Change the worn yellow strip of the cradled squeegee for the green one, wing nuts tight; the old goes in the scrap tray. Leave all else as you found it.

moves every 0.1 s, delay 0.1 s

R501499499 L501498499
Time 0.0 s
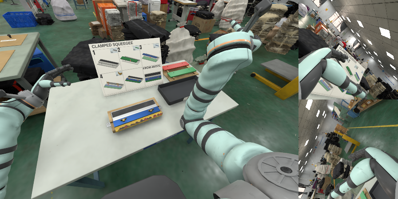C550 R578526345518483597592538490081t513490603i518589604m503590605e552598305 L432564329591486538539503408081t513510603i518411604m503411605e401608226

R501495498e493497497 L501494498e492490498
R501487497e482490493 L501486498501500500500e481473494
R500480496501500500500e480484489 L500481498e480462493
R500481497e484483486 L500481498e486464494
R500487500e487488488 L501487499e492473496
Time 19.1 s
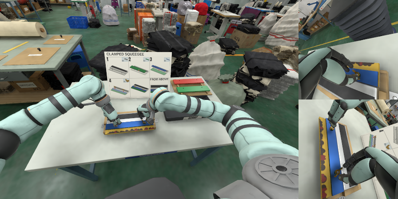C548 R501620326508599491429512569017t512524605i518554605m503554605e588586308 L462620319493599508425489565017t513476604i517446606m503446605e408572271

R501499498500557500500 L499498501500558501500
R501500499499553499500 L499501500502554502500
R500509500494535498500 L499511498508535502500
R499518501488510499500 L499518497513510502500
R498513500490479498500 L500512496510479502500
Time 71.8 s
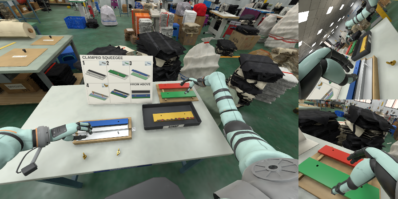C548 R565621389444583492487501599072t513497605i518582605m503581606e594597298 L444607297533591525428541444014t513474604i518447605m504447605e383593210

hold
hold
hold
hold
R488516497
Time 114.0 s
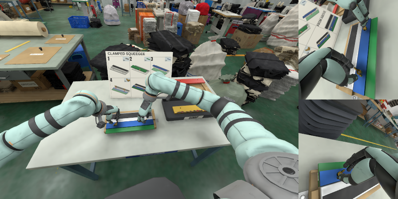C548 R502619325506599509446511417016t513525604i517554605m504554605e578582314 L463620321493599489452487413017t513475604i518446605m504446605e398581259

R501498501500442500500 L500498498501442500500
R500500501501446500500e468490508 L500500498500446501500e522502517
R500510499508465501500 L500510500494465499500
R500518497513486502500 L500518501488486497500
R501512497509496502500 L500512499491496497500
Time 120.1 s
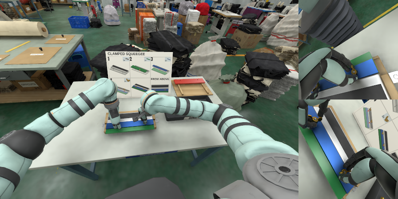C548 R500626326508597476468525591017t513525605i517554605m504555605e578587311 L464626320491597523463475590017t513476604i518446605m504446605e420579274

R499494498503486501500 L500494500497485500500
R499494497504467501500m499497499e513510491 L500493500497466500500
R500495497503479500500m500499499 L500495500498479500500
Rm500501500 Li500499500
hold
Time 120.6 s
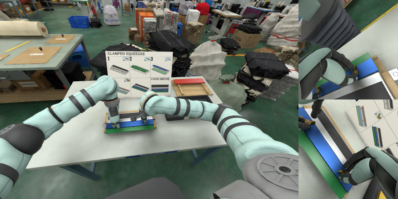C548 R500624325508598480466521592016t512525605i517554605m503552605e579588311 L464624320491598519461479590017t513476604i518447605m504446605e420575276

hold
R500494497502476502500 L500494499498476498500
R501489495504452504500 L501489500496451496500
R502488496505443505500 L500488501496443495500
R502490496504442505500e518497493 L498490501497442495500
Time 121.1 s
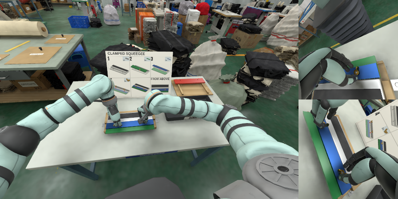C548 R500622325511598486435518574017t512525605i517554605m503554605e584587309 L465622320487599512431483570017t513476604i518446605m504446605e416576274

R502493497502443504500e508497497 L497494501499442496500
R502496499500443502500e497496503 L497497500501442498500
R502498499500442501500e487495509 L497498500501442499500
R502498499500442501500 L498498499501442499500e481505482
R502498500499443500500 L499498499501442499500
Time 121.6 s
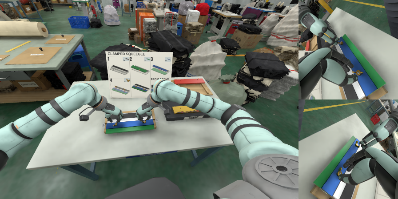C548 R502620324511599503403512477017t512525605i517554605m503554605e587585309 L464620321487599496405487471017t513476604i518446605m504446605e400579263

R502498500499443500500 L499498499501443499500
R501498500500442500500 L499498498501443499500e502502500
R501498501500442500500 L499498498501442500500
R501498501500442499500 L499499498501442500500
R501500501502446499500e468490509 L500501498499446501500
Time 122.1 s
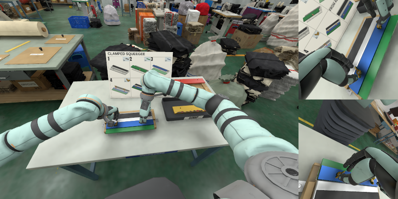C548 R502620325502599511476511404017t512525605i517554605m503554605e571579317 L463620321498599488482488402017t513476604i518446605m504446605e399580261

R501510499508465500500 L500510499493466500500
R501519497513490502500 L500518500488491498500
R500513496510521501500 L501513500490521498500
R499503497504545500500 L502504500496545500500
R498499497501555500500t501500500e518511491 L502499500500556500500
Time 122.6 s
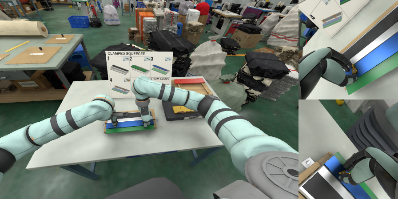C548 R502625325497597524513524404017t512524605i517554605m503554605e566583316 L463625320504597475519475405017t513476604i518446605m504446605e405581265

R498499497500558500500 L502499499500558499500
R498499499500559500500e520511490 L502499499500558499500
R498498499500559500500 L503499498500558500500i500501500e506504502
R498498500500558501500t502501499 L503499498500558500500
R498499500500558501500t502502499m500499499e516505491 L502498497500558500500
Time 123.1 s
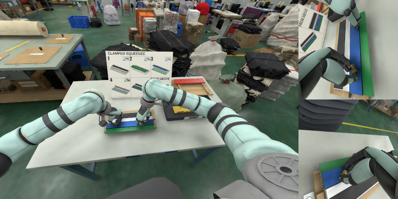C548 R502625324521597515422526443018t512524605i517554605m503555606e577588311 L464626321480597483426474438018t513476604i518445605m504446605e403583263

R498499501500558501500 L502499496500558500500i500501500
R498498501500558501500m500498499e507503496 L501499496500558500500
R499499501500558500500 L500498497500558500500
R499499502501558500500t501500500i500499500e495502501 L500499496499558500500
R500498502501558500500t500500501m500499500 L499499496500558500500
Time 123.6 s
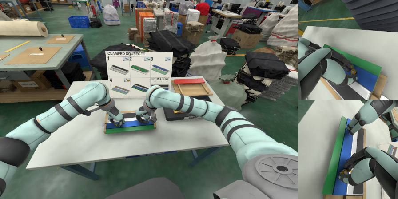C548 R500626324523597488413526543017t513525604i517554605m504556605e583589309 L464626321477597510411475538018t513476604i517446606m504446605e412580270

R500498502500558500500t499500500 L499498497500558500500
R501498502500558500500 L498498497500557501500i501501500
R501498501501550500500i500501500m500498500e481494509 L498498497500549500500e516497507
R500495499503510501500 L500495499498509500500
R499492496504467501500 L501492500496466500500i500501499
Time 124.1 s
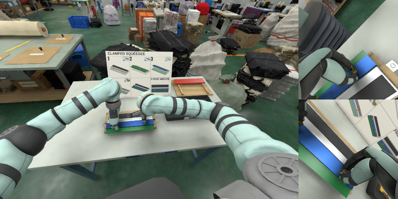C548 R500626326501597475494525597017t513525604i517553605m504555606e575587312 L464626320498597524489476596018t513476604i518446606m504446605e422577276

R500490495505447502500m499498499 L501490501495446498500i500501499
R500488495506442504500m500500499 L500488502495442496500i500499500
R500488496505442505500 L498489502496441495500
R501490497504442505500m500501500e518498493 L497491501497441495500e471512479
R502493497502442504500e509498497 L498493501499442496500e471514476
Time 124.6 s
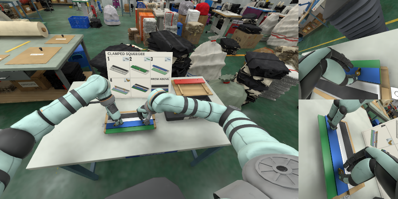C548 R500621325512599491421516559016t512525604i517554605m504554605e586587308 L464621321487599508417485554017t513476604i518446605m504446605e412577272

R502496498500442503500e498496504 L498496501500442498500e473511476
R502497499499442502500e487495509 L498498500501442499500e476508477
R501497499499443501500 L498498499501442499500
R501498499499443500500 L498498499501442499500
R502498500500442500500 L499498499501442499500e494503493
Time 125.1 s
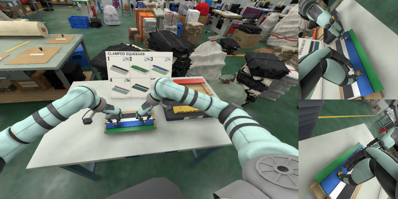C548 R502620324510599505411511457017t512525604i517554605m503554605e584585310 L463620321489599493414487452017t513476604i518446605m504446605e399581260

R501498500500442500500 L499498498501442500500
R501498501499442500500 L500498498501442500500
R501498501500442500500e464486512 L500498498501443500500
R500500501502446500500 L500501498500447501500
R500510499508465500500 L500509499494465500500
